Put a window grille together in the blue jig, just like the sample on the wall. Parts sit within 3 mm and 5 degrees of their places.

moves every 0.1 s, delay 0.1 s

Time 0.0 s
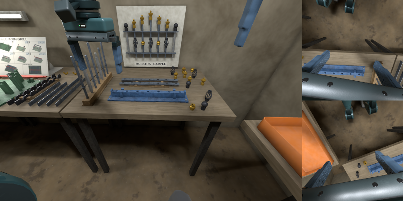C536 R557510307500600500402500520110e595476247 L462533335500600499402500520110e405490288 E512536

hold
R500498500 L500498500
R500494500e500494500 L500494500e500494500
R500487500e500486500 L500487500e500487500
R500481500e500480500 L500481500e500480500
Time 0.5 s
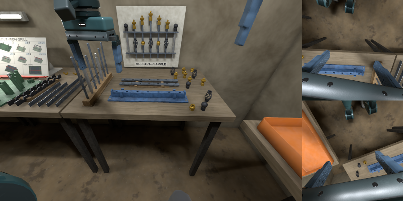C536 R557510307500600500402500520110e595476247 L462533335500600499402500520110e405490288 E512536

R500477500e500478500 L500477500e500478500
R500472500e498477501 L500472500e501476500
R500474500e499478501 L500475500e501477500
R500478500e500479500 L500478500e500478500
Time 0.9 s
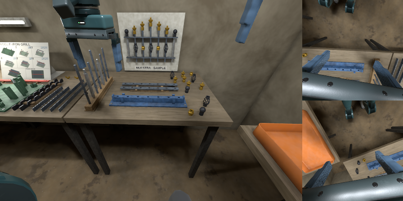C536 R557508307500600500402500520110e595476247 L462532335500600499402500520110e406490288 E512536

R500480500e500479500 L500480500e500479500
R500480500e500479500 L500479500e500479500
R500479500e500479500 L500478500e500479500
R500479500e500479500 L500478500e500479500
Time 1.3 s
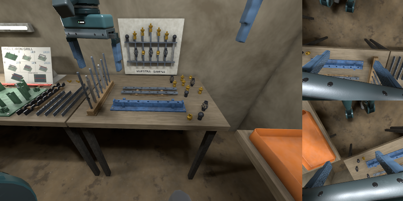C536 R557509307500600500402500520110e595476247 L462531335500600499402500520110e406490288 E512536

R500480500e500479500 L500481500e500480500
R500480500e500479500 L500480500e500480500
R500480500e500479500 L500480500e500479500
R500479500e500479500 L500479500e500479500
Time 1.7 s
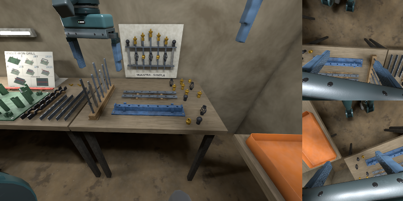C536 R557509307500600500402500520110e595476247 L462532335500600499402500520110e406490288 E512536

R500479500e500479500 L500480500e500479500
R500480500e501479500 L500480500e500479500
R500483500e502480500 L500483500e499480500
R500488500e502483499 L500488500e499483501
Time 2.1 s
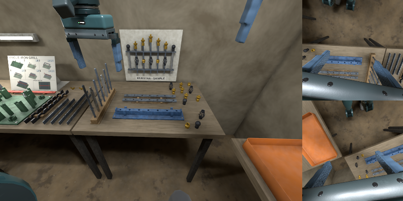C536 R557509307500600500402500520110e595476247 L462532335500600499402500520110e406490288 E512536

Re501491499 L500495500
hold
hold
hold
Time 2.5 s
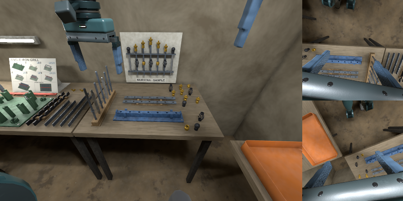C536 R557510307500600500402500520110e595476247 L462533335500600499402500520110e405490288 E512536

hold
R500499500 L500499500
B505500501
B514501504
B525503508
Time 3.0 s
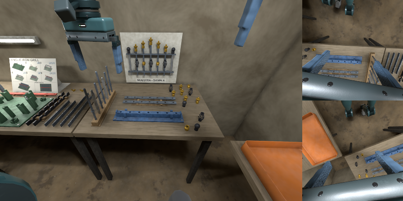C536 R557510307500600500402500520110e595476248 L462533335500600500402500520110e405490289 E512536

B535504511
B544505514
B552505517
B559506519
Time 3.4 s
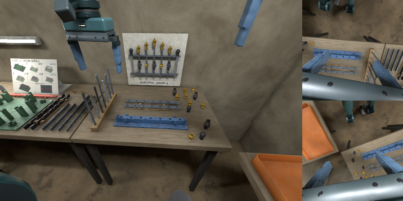C536 R557510307500600500402500520110e595476247 L462533335500600500402500520110e405490288 E512536

B564507520
B567507521
B569507522
B569507522
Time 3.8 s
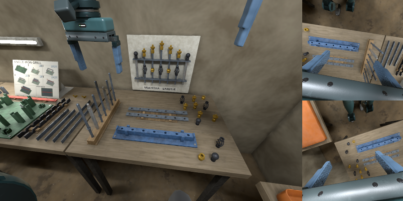C536 R557510307500600500402500520110e595476247 L462533335500600499402500520110e405490288 E512536

B566508521
B563507520
B557506518
B552505516
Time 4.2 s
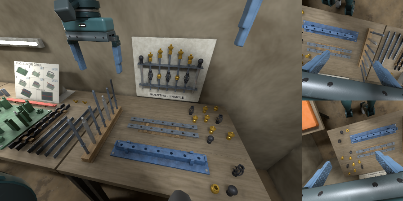C536 R557510307500600500402500520110e595476246 L462533335500600499402500520110e406490288 E512536

B544505514
B534504511
B524502508
B513501504
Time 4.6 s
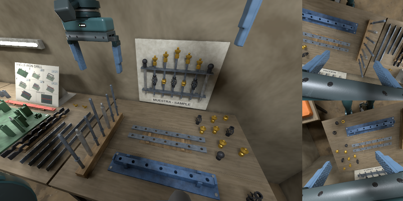C536 R557510307500600500402500520110e595476246 L462533335500600499402500520110e406490287 E512536

hold
hold
hold
hold
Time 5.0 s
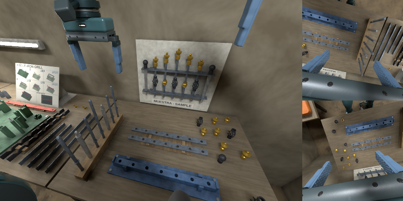C536 R557510307500600500402500520110e595476247 L462533335500600499402500520110e406490288 E512536

hold
hold
hold
E499501
E486508
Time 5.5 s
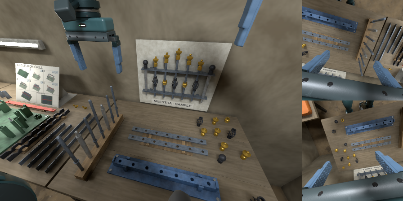C536 R557510308500600500402500520110e595476247 L462533335500600499402500520110e405490288 E512536

E466520
E450529
E453527
hold
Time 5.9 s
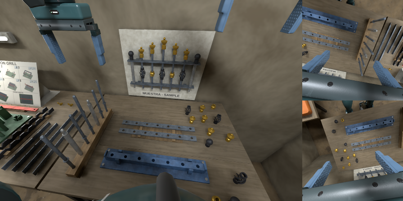C542 R544508316500600500400500504110e591474263 L445531329500600499400500504110e397488273 E503542

hold
hold
hold
hold
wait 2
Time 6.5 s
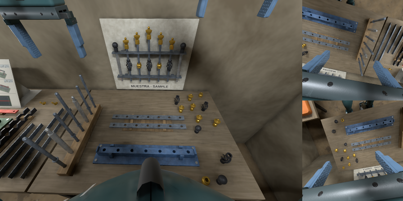C543 R539508319500600500400500499110e589474267 L440531326500600499400500499110e395487268 E500543

R500508502499503501460 L503506501500497500460
R500518504499507501460e507507507 L506513503500494500460
R501529506498511502460e512512511 L509522505500489500460e500508510
R501536508498514503460 L512529507500486500460e500511514
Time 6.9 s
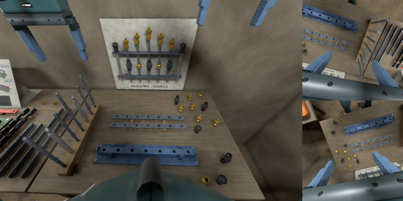C543 R539514320498600498400498508089e592476270 L443536327500600499401500490092e395489270 E500543

R501543510497517503461e514516513 L515534508500484500460e503508514
R501547510497519503500e514520516 L516537508500482500468
R501549511497519503500e512518514 L517538508500481500500e505510517
R501548511497519503500e509514511 L516538508500481499500e505513519
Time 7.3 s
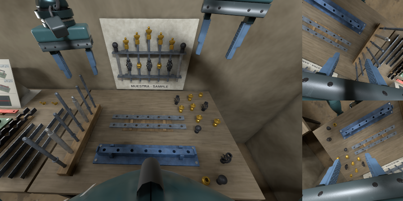C543 R539533324493600495406495534053e597483275 L449551330499600499406499465056e397492277 E500543

R500548511497519503500e510518514 L516539508501481499500
R500547510497519504500e511523515 L516539508500481500500
R501548510497519504500e510523515 L517538508500482500500
R501548511497519503500e510526515 L517538509500481499500e510517521
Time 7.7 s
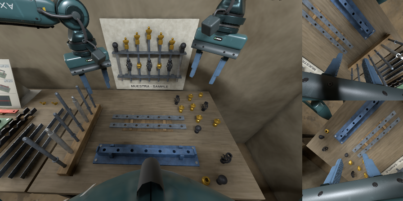C543 R539554329486599493420493559050e601492281 L456567334500600499419499441051e402496285 E500543

R500548511497518503500 L516538508501481499500e509519521
R500548511497518504500e508527514 L516538508500481500500
R501548511497519504500e507528514 L517537508500481500500
R502548511497519503500e505527513 L517538508500482500500e513522520
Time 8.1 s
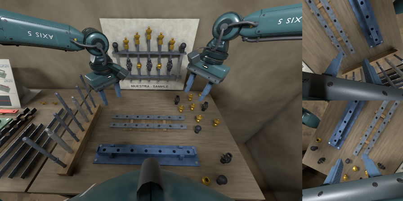C543 R540574333479598493439493579050e604504288 L463584337500600499439499421051e408502294 E500543

R500547512497519503500e505530512 L516538509501482499500
R499547512498519503500 L515539508501481499500
R501548511498519503500 L516538508500481500500
R501548511497519503500e502530510 L517537508500481500500e517527517
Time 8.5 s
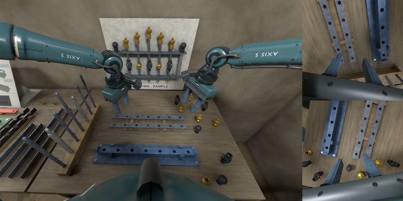C543 R540594338473596495464495593050e605515293 L470600341500600499463500407051e415511302 E500543

R501548511497519503500e501533510 L517538508500481500500e516528515
R501547512497518503500e498529509 L516538508500482499500
R501542510498516503500e495521508 L514533507501484500500
R500535509499514503500 L511527506501487500500
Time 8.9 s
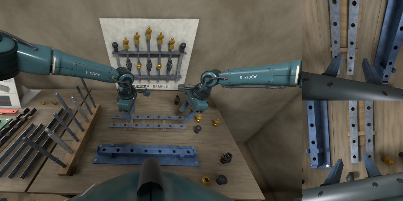C543 R540614343468595498490499599050e604527297 L476615344500600500488500401051e423522307 E500543

R500525506499511502500 L508519504500490500500
R500517504499507501500 L505512503500494500500
R500508502 L503506501500497500500
hold
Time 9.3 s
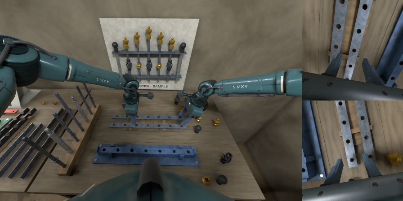C543 R540622345466594500501500600050e603531299 L479621345500600500498500400051e427526309 E500543

L500500500
hold
R500501500500500500496 L500500500501500500496
R501509498e502507499 L501506499
R502518495e504516498 L502513499e498513501
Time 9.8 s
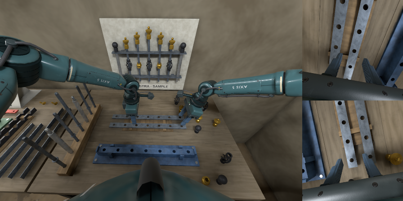C543 R540622345466594501501500600046e603532299 L479622345500600500498500400047e427526309 E500543

R503524495500501500500 L503520499e499521502
R502524496 L502523498
R501521497 L502521498
R501516499 L501517499500499500500
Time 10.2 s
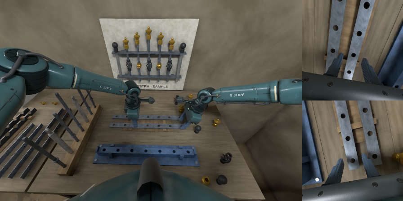C543 R541632343466594501502500600046e603539299 L480630345500600500498500400047e428534310 E500543

R500509500 L501514500
L501512500
hold
L500502500
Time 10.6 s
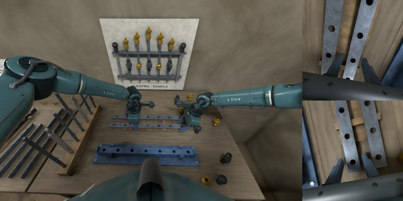C543 R541635343466594501502500600046e602540299 L480636344500600500499500400047e429538310 E500543

hold
hold
R500500500500500500460 L500500500500500500460
R500500500500500500460 L500500500500500500460
R500500500500500500460 L500500500500500500460
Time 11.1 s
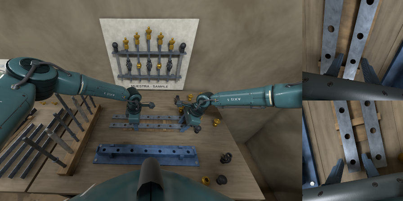C543 R541635343466594501502500600039e602540299 L480636345500600500499500400041e429538310 E500543

R500500500500500500466 L500500500500500500463
hold
hold
R500499500 L500498500
R500492500 L500492500
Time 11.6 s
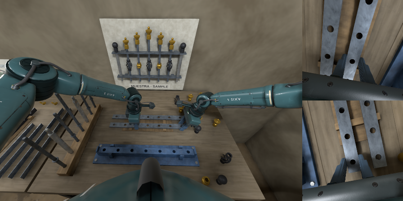C543 R541635343466594501502500600030e602540299 L480636344500600500499500400030e429538310 E500543

R500483499 L500482500
R500472495 L500471496
R500467488 L500465489500500500500
R500474473 L499472474
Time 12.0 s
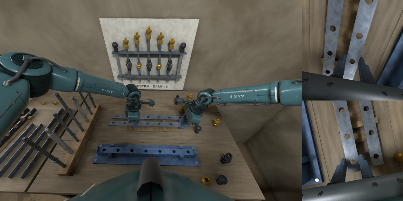C543 R541627342466594501502499600030e606534296 L480628343500600500499500400030e426531309 E500543

R500486460e523495480 L499484460
R500496457e522503480 L499494457
R500501463e518507483 L499499463
R500503474e512508488 L499501474
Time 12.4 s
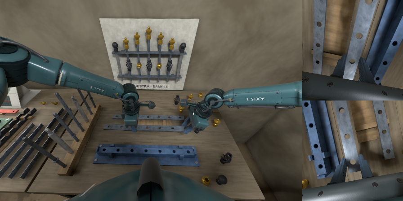C543 R541621327466594502502499600030e614533289 L480622328500600500499500400030e422524307 E500543

R500502482e508503492 L499501482
R501501491 L499500491e495503499
hold
hold
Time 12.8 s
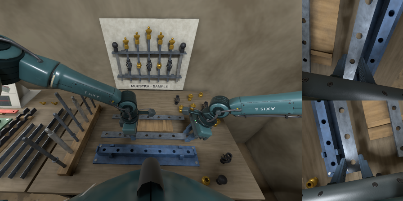C543 R541622320466594501502499600030e616534287 L480622322500600500499500400030e420524307 E500543

R501500500
R501500498 L499499499
R501500491 L499499491
R500501482 L499500482
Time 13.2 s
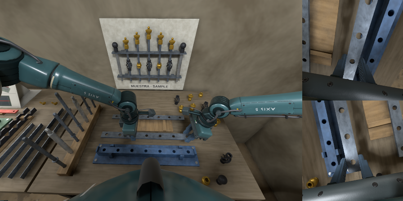C543 R540622319466594501502499600030e617534286 L480623321500600500499500400030e420524307 E500543

R500501472e510508488 L498501473
R500502468e512510486 L498501469e490508498
R500504474499499500500 L498503474
R500506482 L498505483
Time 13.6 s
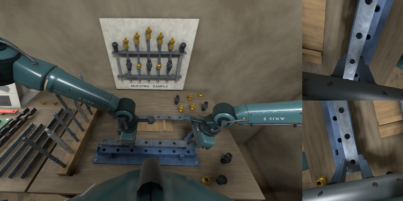C543 R540623308466594502502499600030e620537282 L480623310500600500499500400030e418526306 E500543

R500505491 L498504492
hold
hold
hold
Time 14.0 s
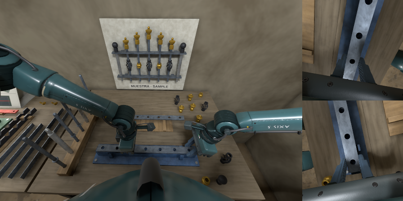C543 R540624305466594501502500600030e621538281 L480625306500600500499500400030e418527307 E500543

R501502500 L499501501
R501504500500499500500 L499503501500499500500
R501505501 L499505501
R501506501 L499505502
R501506500 L499505501
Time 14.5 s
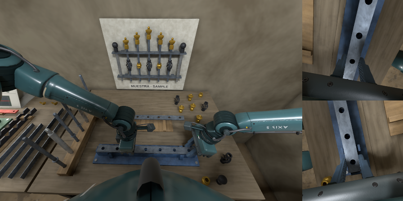C543 R540626306466594501502500600030e620539282 L480626307500600500499500400030e418528307 E500543

R502505499 L499505501
R501504499 L499504501
R501504500 L499503501
R501505500 L499503501
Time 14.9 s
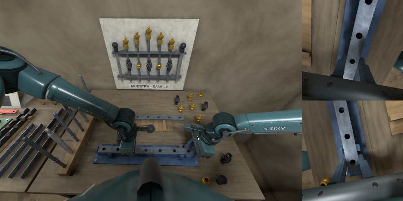C543 R540627306466594501502500600030e620540282 L480628307501600500499500400030e418529307 E500543

R500500500500500500500 L500499500500500500500
L499499500
hold
hold
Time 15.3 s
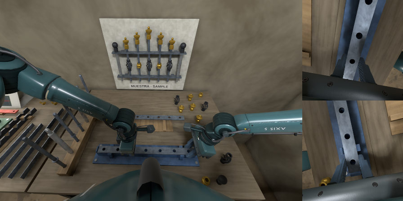C543 R540627305466594501502500600030e620540282 L480628307501600500499500400030e418529307 E500543

R501500500
hold
R501500500500499500514 L500500500500499501514
L499500500
R501500499
hold
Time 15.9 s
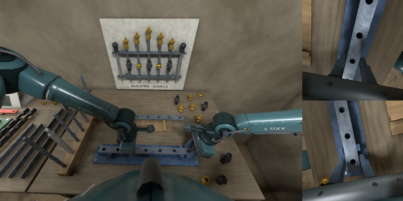C543 R540627305466594501501500600044e620540282 L479628307500600500500500400044e418529307 E500543

L500500500
R500493500 L500494500
R500483501 L500484500
R502470502500502500500 L498473500500499500500
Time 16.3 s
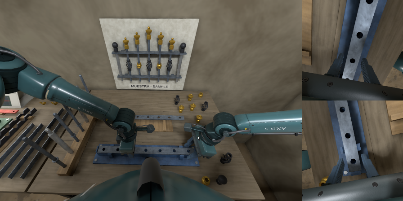C543 R540625305466594501501500600044e621538281 L479626307500600500500500400044e417527306 E500543

R505460505500504500500 L495464501500497500500
R513455511500508501500 L488463503500492500500
R523454518500514501500 L480467505500486500500
R528456522500518501500e515488469 L475471506500482500500e472480480
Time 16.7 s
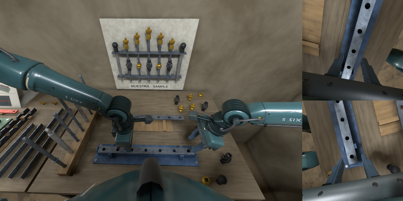C543 R544609309466594504510499599044e627533272 L476612308500600500508500400044e409519301 E500543

R530456524501519501500e513490471 L473471507500481500500
R530455524501518502500e510493474 L472471508500481500500
R531455524501518502500 L472471507499481500500
R530456523501518501500 L473472507499481501500
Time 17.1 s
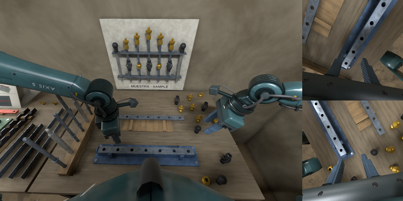C543 R557590319466593514536499593044e632530260 L464600311501600501535500406044e397513291 E500543

R530456523501519501500 L473471507500481501500
R530456524500519501500 L473471507500481501500
R531456524500518501500 L472471507500481500500
R530456523501518501500 L473472508500481500500
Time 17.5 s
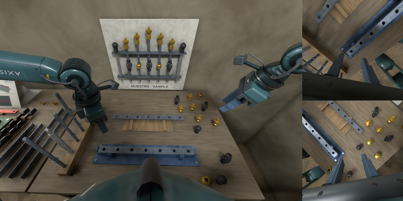C543 R570571329469592524560499580044e632528257 L453587313500600500560500420044e388510280 E500543

R531456523501518501500 L473472507500481500500
R531456524501519500500e496485505 L473472507500480501500
R531456523501518500500e495483507 L472472508500481501500e490495480
R528459521501517501500e494484508 L472474509500481501500
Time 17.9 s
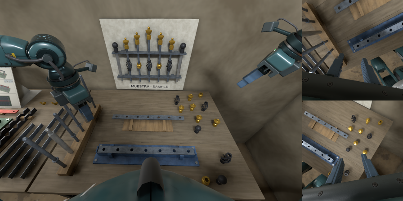C543 R583552338476591532579500561044e631522258 L441575316500600500580500440044e382509271 E500543

R525464518501515501500 L472477511500481500500
R520473514501512500500 L471481513500481500500
R514481510501508500500 L470483515500481500500e493508493
R507490506500504500500 L471487516500481501500e495508497
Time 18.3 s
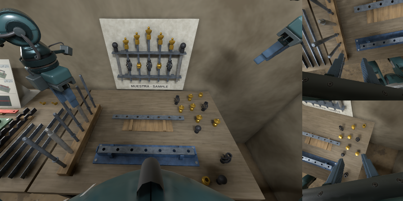C543 R593538345481591538590500544044e629518261 L429566321500600500593500464044e378510265 E500543

L471490518500481501500e498504499
L473494519500483500500
L476496517500486500500
L482499513500489501500
